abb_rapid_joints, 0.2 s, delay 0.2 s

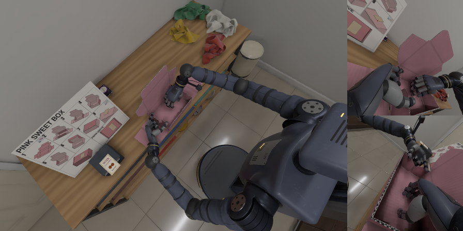R joints 60 11 -43 68 73 -85 -48, 599 -12 877, 1 0 -100, 5 100 0, 38, tips 15 20 124, 21 73 125, 4 74 125, -12 75 122, -27 77 109. L joints 16 24 -5 99 84 -49 36, 580 135 931, 7 -99 -11, -100 -8 6, 50, tips 16 -9 125, 17 -105 124, 6 -43 74, -10 -40 66, -21 -39 59. Torso joints 630. Base. Camera 310 287 1749, 26 -25 -93, -76 -65 -4
T_ROB_R: MoveAbsJ [59.8,11.4,-42.9,67.7,73.0,-85.1,-48.1], vmax, fine, tool0;
T_ROB_R: g_MoveTo 38.2;
T_ROB_R: Set_thumb [15.0,20.2,123.8];
T_ROB_R: Set_index [21.1,73.0,125.1];
T_ROB_R: Set_middle [4.5,73.9,125.0];
T_ROB_R: Set_ring [-12.4,75.1,121.7];
T_ROB_R: Set_little [-27.2,76.9,108.9];
T_ROB_L: MoveAbsJ [15.6,23.6,-4.6,98.8,84.5,-48.9,36.1], vmax, fine, tool0;
T_ROB_L: g_MoveTo 50.2;
T_ROB_L: Set_thumb [16.0,-8.7,125.3];
T_ROB_L: Set_index [17.1,-104.7,124.2];
T_ROB_L: Set_middle [5.8,-43.1,74.3];
T_ROB_L: Set_ring [-9.9,-40.4,66.1];
T_ROB_L: Set_little [-21.3,-39.1,59.4];
Set_torso [630.0];
Set_base [0.0,0.0,0.0];

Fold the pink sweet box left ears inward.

T_ROB_R: MoveAbsJ [59.1,11.4,-43.3,66.4,72.6,-84.7,-49.2], vmax, fine, tool0;
T_ROB_R: g_MoveTo 41.5;
T_ROB_R: Set_thumb [16.0,16.3,124.9];
T_ROB_R: Set_index [21.0,72.6,125.6];
T_ROB_R: Set_ring [-12.5,75.0,121.7];
T_ROB_R: Set_little [-27.1,76.8,108.9];
T_ROB_L: MoveAbsJ [15.8,23.3,-5.0,98.0,84.2,-48.9,35.8], vmax, fine, tool0;
T_ROB_L: g_MoveTo 42.9;
T_ROB_L: Set_thumb [18.9,-19.2,124.8];
T_ROB_L: Set_index [14.9,-106.7,123.1];
T_ROB_L: Set_middle [5.5,-43.3,74.6];
T_ROB_L: Set_ring [-9.5,-40.0,66.1];
T_ROB_L: Set_little [-21.0,-39.1,59.5];
Set_torso [629.0];
